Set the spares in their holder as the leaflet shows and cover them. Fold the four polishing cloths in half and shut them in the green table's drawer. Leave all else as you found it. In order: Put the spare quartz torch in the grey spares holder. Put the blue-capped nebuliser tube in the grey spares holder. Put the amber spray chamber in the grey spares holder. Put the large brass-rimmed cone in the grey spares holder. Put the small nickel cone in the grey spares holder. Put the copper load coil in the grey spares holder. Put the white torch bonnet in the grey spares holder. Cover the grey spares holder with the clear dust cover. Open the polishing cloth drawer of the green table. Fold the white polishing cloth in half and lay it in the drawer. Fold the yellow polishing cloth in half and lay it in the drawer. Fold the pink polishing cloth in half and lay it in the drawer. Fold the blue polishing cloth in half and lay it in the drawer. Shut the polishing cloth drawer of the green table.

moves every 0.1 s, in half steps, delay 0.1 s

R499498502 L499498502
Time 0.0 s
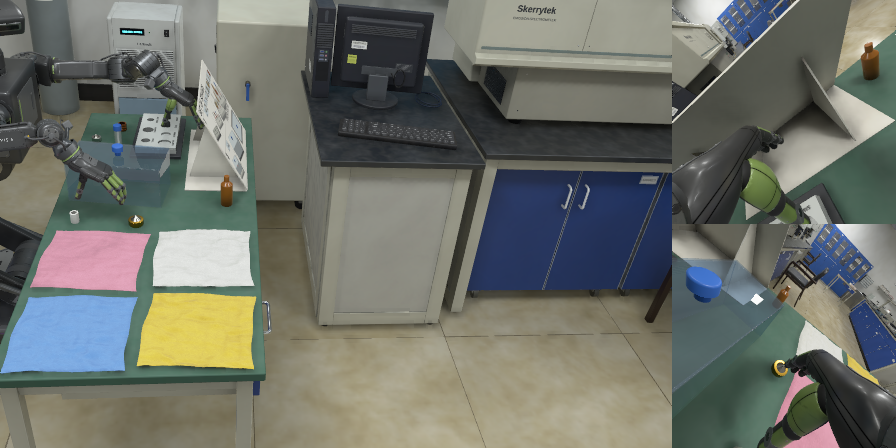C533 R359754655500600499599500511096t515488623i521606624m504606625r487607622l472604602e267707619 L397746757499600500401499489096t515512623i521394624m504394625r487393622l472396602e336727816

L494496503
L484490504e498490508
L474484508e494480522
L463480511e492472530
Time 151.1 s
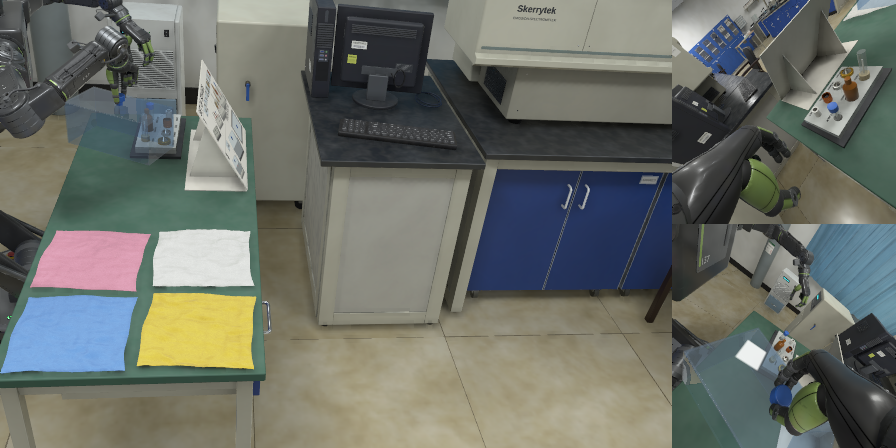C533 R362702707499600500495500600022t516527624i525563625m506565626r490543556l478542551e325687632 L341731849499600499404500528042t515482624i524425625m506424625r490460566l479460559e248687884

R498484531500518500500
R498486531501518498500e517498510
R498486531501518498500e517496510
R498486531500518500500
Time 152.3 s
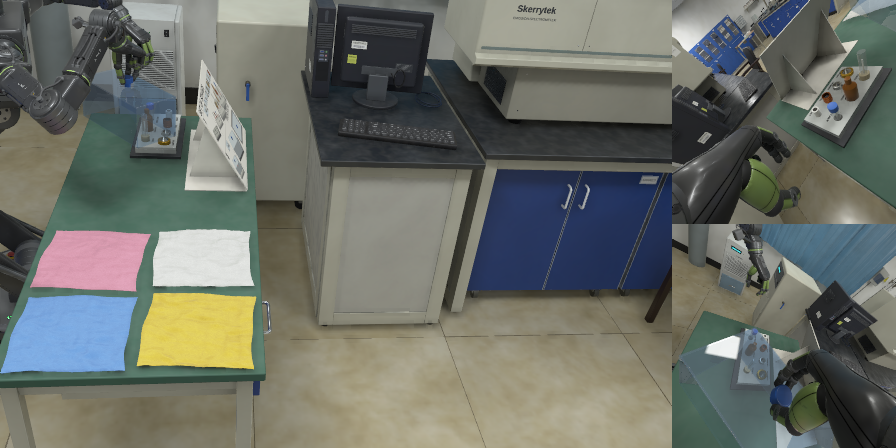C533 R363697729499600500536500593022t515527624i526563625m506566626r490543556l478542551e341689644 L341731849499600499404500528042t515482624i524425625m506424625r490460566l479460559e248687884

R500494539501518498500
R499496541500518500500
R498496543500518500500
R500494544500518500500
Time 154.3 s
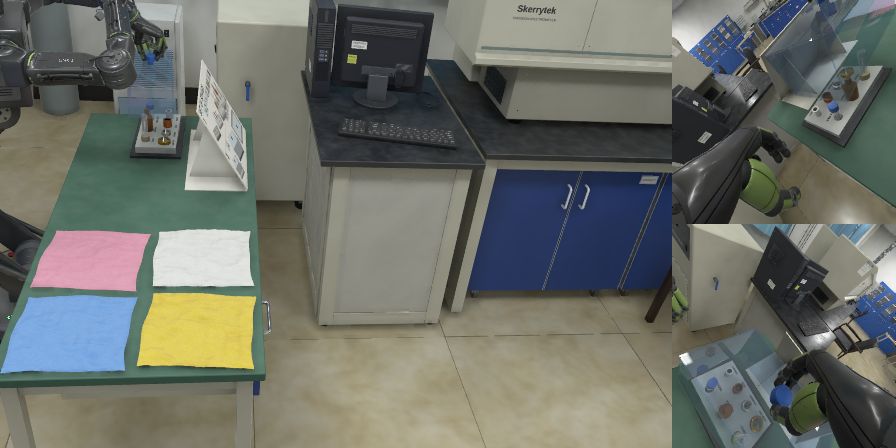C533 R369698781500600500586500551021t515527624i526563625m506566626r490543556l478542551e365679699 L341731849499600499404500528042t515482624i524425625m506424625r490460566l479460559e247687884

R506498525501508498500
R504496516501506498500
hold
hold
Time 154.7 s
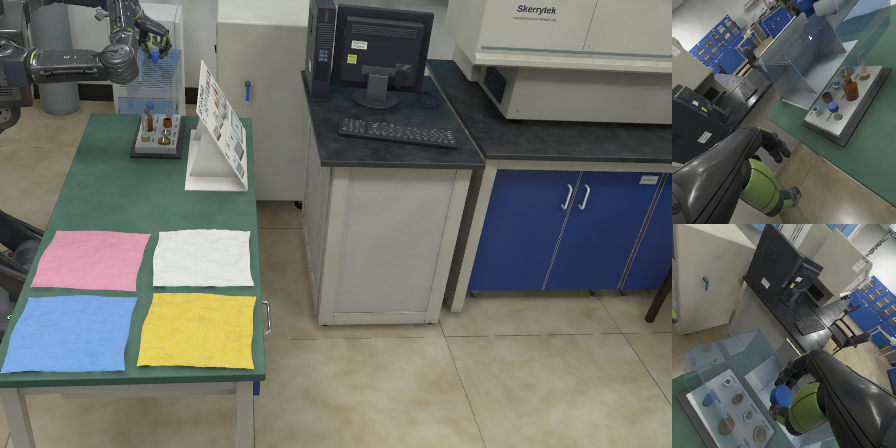C533 R371699788501600500589499545022t517527624i524563625m506565625r490543556l478542551e365678706 L341731849499600499404500528042t515482624i524425625m506424625r490460566l479460559e247687884

hold
hold
R498496499t502536484
hold
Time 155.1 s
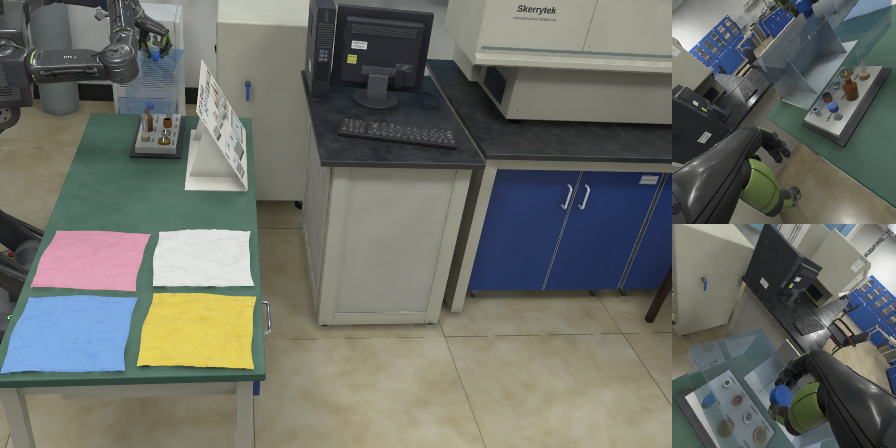C533 R371699788501600500589499545022t518527624i524563625m506565625r490543556l478542551e365678706 L341731849499600499404500528042t515482624i524425625m506424625r490460566l479460559e247687884

hold
R498494496
hold
hold
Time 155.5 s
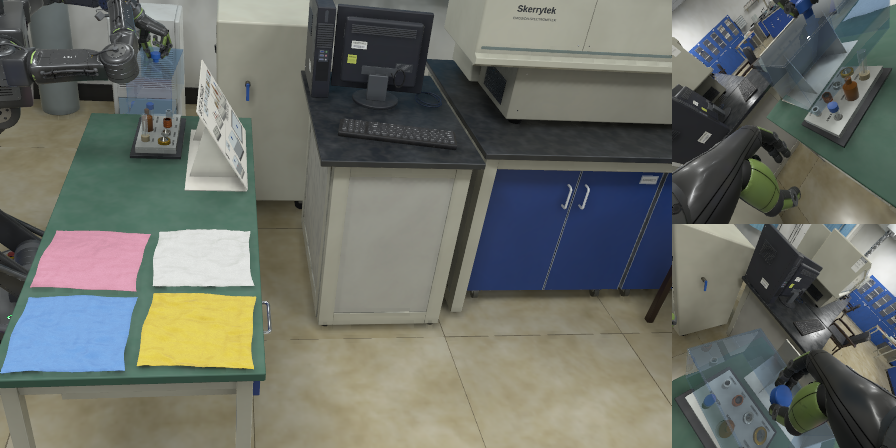C533 R371699788501600500589499545022t517527624i524563625m506565625r490543556l478542551e365678706 L341731849499600499404500528042t515482624i524425625m506424625r490460566l479460559e247687884

R499494495
R500492493
hold
hold
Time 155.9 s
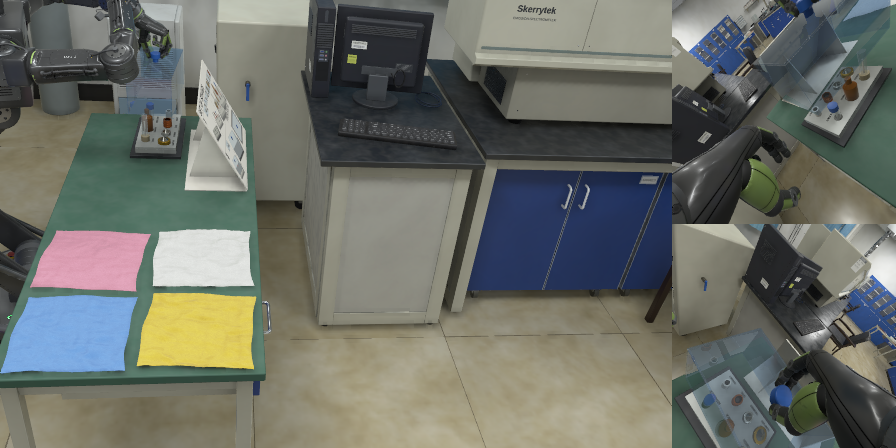C533 R371699788501600500589499545022t517527624i524563625m506565625r490543556l478542551e365678706 L341731849499600499404500528042t515482624i524425625m506424625r490460566l479460559e247687884

hold
Rt501536485i496481493
R499496497
hold
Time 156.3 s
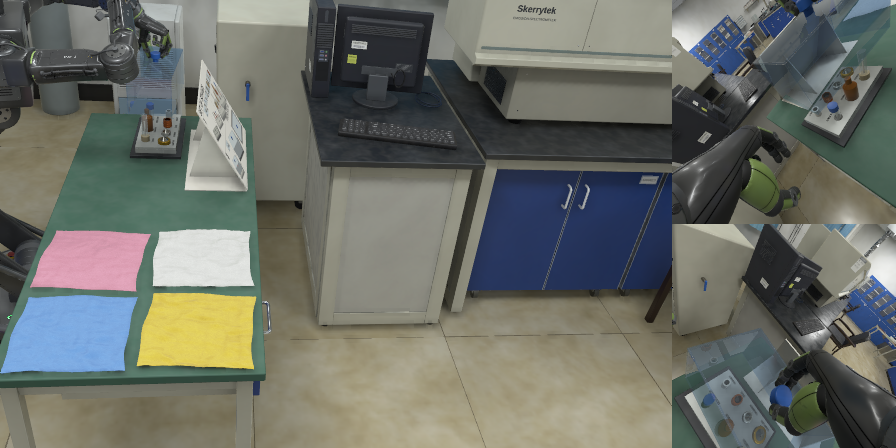C533 R371698787501600500589499545022t516527624i524563625m506565625r490543556l478542551e365678706 L341731849499600499404500528042t515482624i524425625m506424625r490460566l479460559e247687884

R500498496500498500500
R499500495
R498502496500498500500
R499502497500498500500
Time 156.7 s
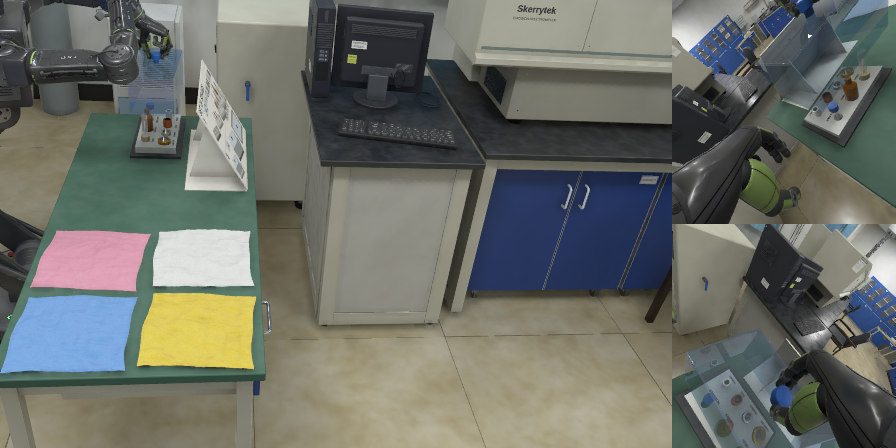C533 R371699787501600500589499546022t515527624i522564625m506565625r490543556l478542551e365679705 L341731849499600499404500528042t515482624i524425625m506424625r490460566l479460559e247687884

R500502496500496500500
R500502496
R499504497500496500500
R499504497
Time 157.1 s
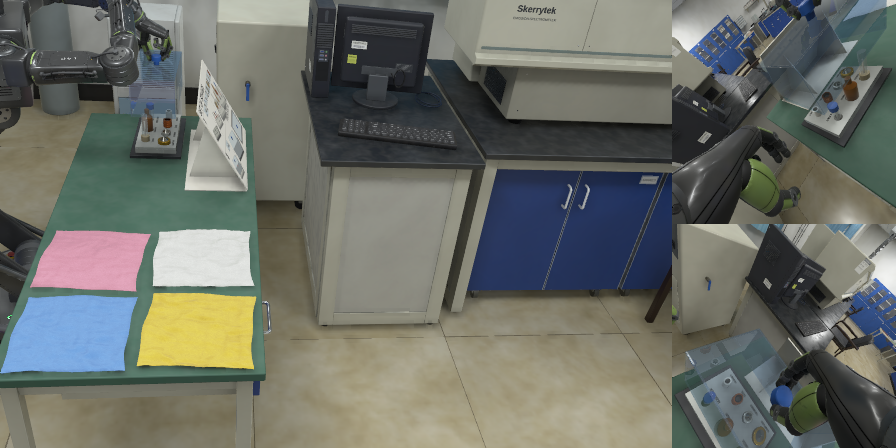C533 R372701787501600500588499548022t515527624i522564625m506565625r490543556l478542551e365680705 L341731849499600499404500528042t515482624i524425625m506424625r490460566l479460559e247687884

R498506496501498498500
R498506496501498498500
R500506496500496500500
R500506496
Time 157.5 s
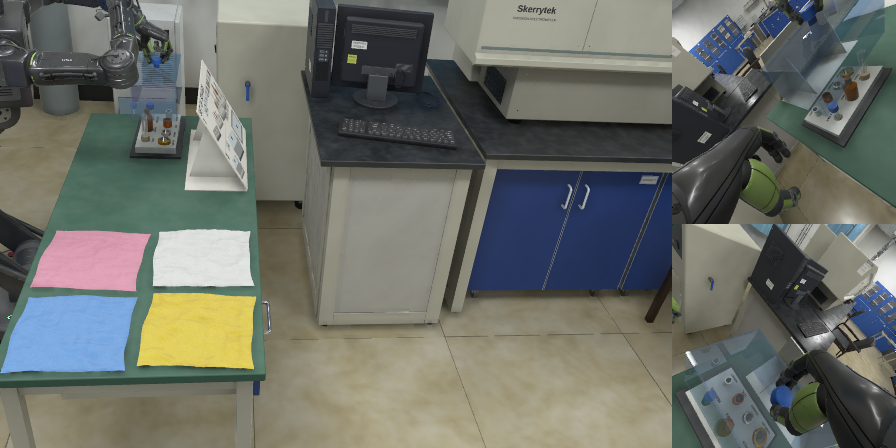C533 R372703787502600500587498550022t515527624i522563625m506565625r490543556l478542551e365681704 L341731849499600499404500528042t515482624i524425625m506424625r490460566l479460559e247687884

R499506497
R499506497500498500500
R499506497
R498506496
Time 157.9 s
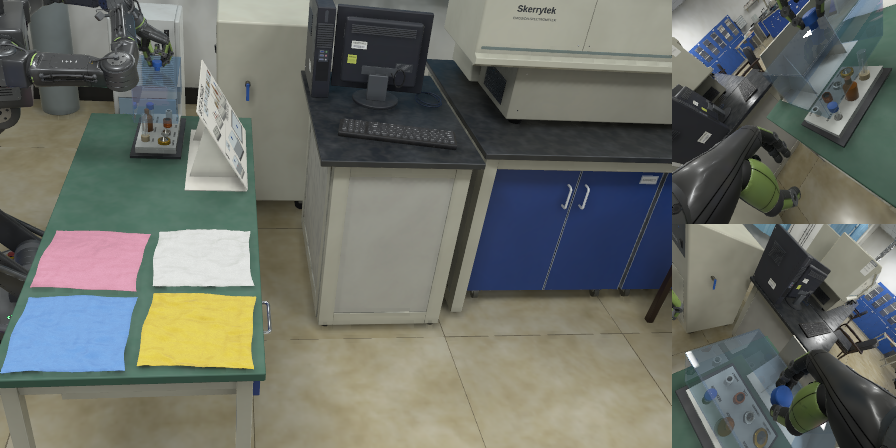C533 R372706787501600500586499551022t515527624i522563625m506565625r490543556l478542551e365683703 L341731849499600499404500528042t515482624i524425625m506424625r490460566l479460559e247687884

R498506496
R498506496
R498506496t502536485i498481493
R499506497
